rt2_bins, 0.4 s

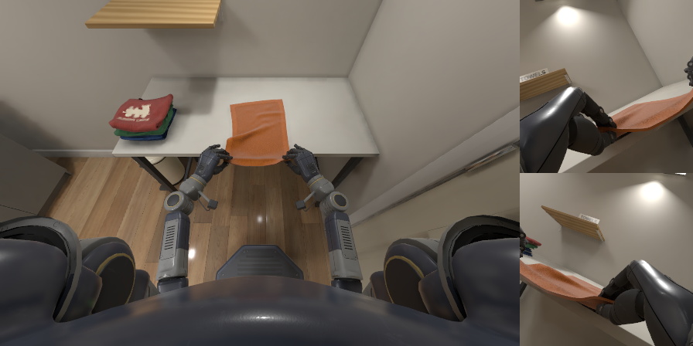R 478 -101 40, 67 49 -56, 57 16 81, 0, tips 15 36 126, 20 51 126, 2 51 127, -12 46 122, -27 86 110. L 479 119 42, 66 -49 -57, -57 16 -81, 0, tips 15 -36 124, 22 -47 125, 7 -48 126, -12 -47 122, -28 -84 109. Base. Head 0 60. Camera 98 0 585, 50 0 -87, 0 -100 0

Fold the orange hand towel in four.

0 114 128 161 122 136 119 255 128 128 128 128 128 128 128 128 128 128 128 128 128 128 128 114 128 161 133 135 138 255 128 128 128 128 128 128 128 128 128 128 128 128 128 130 128 128 128 128 128 128
